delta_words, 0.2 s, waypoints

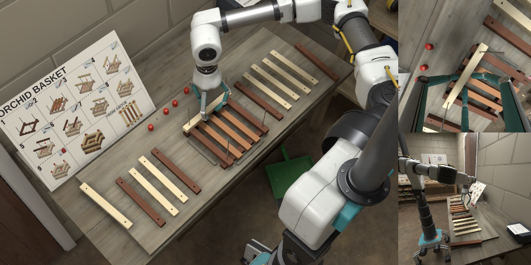R 16 1195 816, 3 100 -3, 71 -4 -70, 36, tips 0 -22 199, 22 14 200, -22 14 199. Base. Camera 1264, -1 85 52, 100 1 0

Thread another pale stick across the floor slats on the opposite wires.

R right 3 up 29 away 2 ccw 3 open 6t500495500i502500500m497501500
